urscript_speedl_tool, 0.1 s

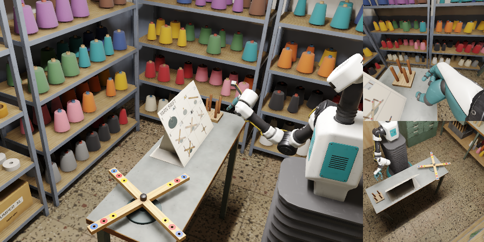R 319 876 1599, -49 80 36, 55 -4 83, 21, tips 15 22 124, 15 72 126, 6 43 74, -10 40 66, -21 39 59. Base. Camera 1044, 3 52 85, 100 -6 0

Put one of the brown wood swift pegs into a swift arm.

speedl(in_tool([0.036, 0.045, 0.046, -0.10, -0.01, 0.14]), a=5)
rq_move(200)
set_thumb([0.000, 0.000, 0.000])
set_index([0.000, 0.000, 0.000])
set_middle([0.000, 0.000, 0.000])
set_ring([0.000, 0.000, 0.000])
set_little([0.000, 0.000, 0.000])
set_base([0.000, 0.000, 0.00])
